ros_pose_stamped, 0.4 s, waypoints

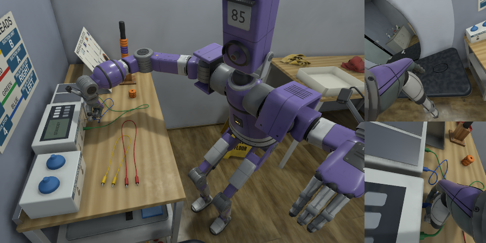R 540 -488 807, 38 21 -90, -67 -61 -42, 0, tips 10 39 105, 18 61 106, 6 45 63, -10 43 56. L 372 390 1165, 0 0 -100, -100 0 0, 96, tips 15 12 123, 21 -106 124, 4 -106 125, -13 -107 122. Base. Camera 728 386 1517, -52 -57 -64, -78 62 8
right_pose: {position: {x: 0.5404, y: -0.4883, z: 0.8067}, orientation: {x: -0.889, y: 0.401, z: -0.131, w: 0.179}}
right_gripper: {position: 0.0000}
right_thumb: {thumb_x: 0.0103, thumb_y: 0.0391, thumb_z: 0.1045}
right_index: {index_x: 0.0185, index_y: 0.0605, index_z: 0.1063}
right_middle: {middle_x: 0.0064, middle_y: 0.0455, middle_z: 0.0626}
right_ring: {ring_x: -0.0100, ring_y: 0.0429, ring_z: 0.0557}
left_pose: {position: {x: 0.3723, y: 0.3895, z: 1.1647}, orientation: {x: -0.707, y: 0.707, z: 0.000, w: 0.000}}
left_gripper: {position: 0.0960}
left_thumb: {thumb_x: 0.0150, thumb_y: 0.0120, thumb_z: 0.1231}
left_index: {index_x: 0.0211, index_y: -0.1057, index_z: 0.1242}
left_middle: {middle_x: 0.0040, middle_y: -0.1062, middle_z: 0.1253}
left_ring: {ring_x: -0.0126, ring_y: -0.1069, ring_z: 0.1215}
base: {forward: 0.0000, left: 0.0000, turn_left: 0.000}

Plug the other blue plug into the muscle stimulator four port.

right_pose: {position: {x: 0.5460, y: -0.4903, z: 0.8073}, orientation: {x: -0.889, y: 0.401, z: -0.132, w: 0.178}}
right_thumb: {thumb_x: 0.0146, thumb_y: 0.0529, thumb_z: 0.0975}
right_index: {index_x: 0.0216, index_y: 0.0440, index_z: 0.0938}
right_ring: {ring_x: -0.0099, ring_y: 0.0421, ring_z: 0.0563}
